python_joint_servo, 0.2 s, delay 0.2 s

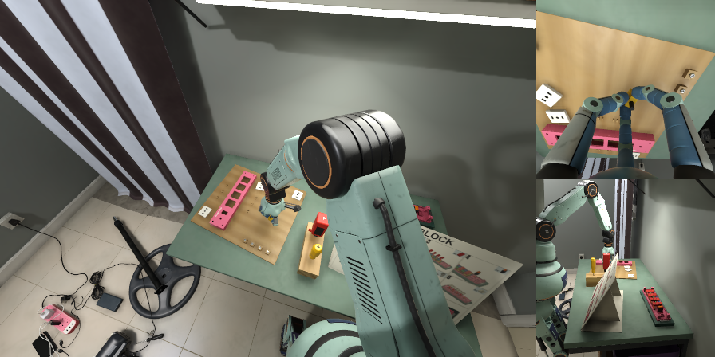R joints -38 46 104 -4 26 -110, 384 317 79, 0 2 -100, -88 48 1, 11, tips 0 -3 146, 17 9 146, -15 8 146. Torso joints 319. Base. Camera 39 231 803, 58 17 -79, 29 -96 0
arm.servo_j([-0.668, 0.808, 1.808, -0.066, 0.455, -1.917])
arm.gripper.move(0.011)
arm.move_thumb(0.000, -0.003, 0.146)
arm.move_index(0.017, 0.009, 0.146)
arm.move_middle(-0.015, 0.008, 0.146)
torso.move(0.319)
base.move(0.000, 0.000, 0.000)

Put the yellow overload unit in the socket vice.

arm.servo_j([-0.441, 0.800, 1.784, -0.028, 0.479, -2.000])
arm.gripper.move(0.000)
arm.move_thumb(0.000, 0.000, 0.144)
arm.move_index(0.010, 0.007, 0.143)
arm.move_middle(-0.007, 0.006, 0.143)
